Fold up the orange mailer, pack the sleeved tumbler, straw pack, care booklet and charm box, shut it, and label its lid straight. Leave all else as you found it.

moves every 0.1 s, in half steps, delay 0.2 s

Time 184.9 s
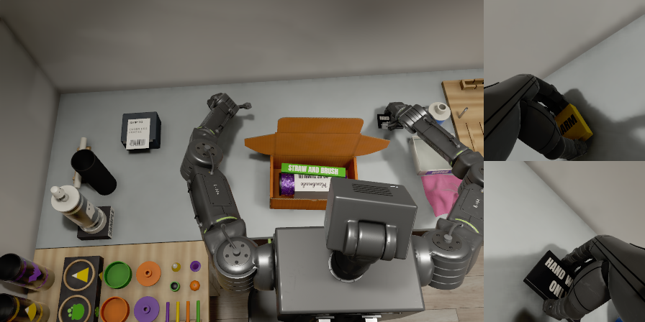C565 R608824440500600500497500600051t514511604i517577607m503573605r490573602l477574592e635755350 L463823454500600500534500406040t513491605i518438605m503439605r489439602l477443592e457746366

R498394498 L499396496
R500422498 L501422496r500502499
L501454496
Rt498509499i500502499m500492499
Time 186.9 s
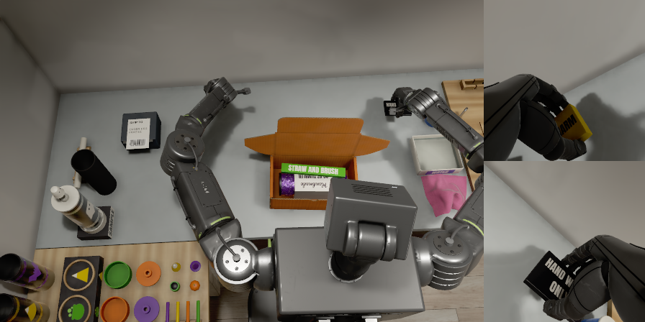C565 R608804439500600500497500600051t513511604i517576608m503573605r490573602l477574592e641745349 L463803453500600500534500406040t513491604i518438605m503439605r489439602l477443592e448730365

R501444496e495448503 L501444496e504450501
R501454496e495452503 L499454496e507456504
hold
R498488498
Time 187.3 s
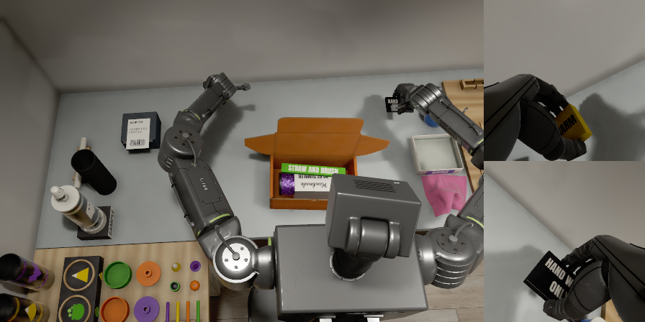C565 R608797439500600500497500600051t513511604i517577608m503573605r490573602l477574592e641739349 L463797453500600500534500406040t513491604i518438605m503439605r489439602l477443592e447724365

hold
hold
hold
hold
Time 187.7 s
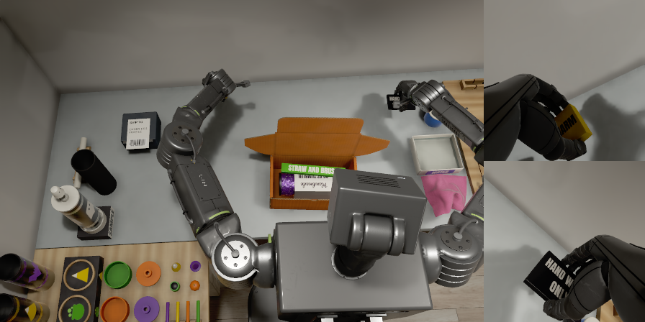C565 R608794439500600500497500600051t513511604i517577608m503573605r490573602l477574592e641735349 L463794453500600500534500406040t513491604i518438605m503439605r489439602l477443592e448720365

Rt500510499m501492499 B498500499
B488501497
B472503493
B457506489
B449507486
